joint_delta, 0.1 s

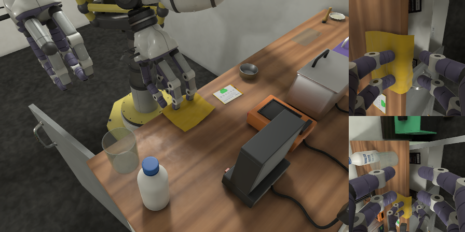R joints 113 31 -85 113 -90 67 39, 675 26 962, 41 46 -79, -52 -59 -61, 46, tips 29 -36 235, 29 36 234, -29 36 234, -29 -36 234. L joints -62 147 76 131 -93 103 -38, 567 278 802, 36 40 -84, -55 -63 -54, 48, tips 29 37 234, 29 -37 234, -29 -37 235, -29 37 234. Torso joints 375. Camera 1130 353 1361, -65 -9 -75, -12 99 -1

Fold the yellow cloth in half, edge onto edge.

R500500500500500500500501t500500500i500500499m500500499r500500500 L466498519513458539499500t500500500i500500500m500501500r500500500
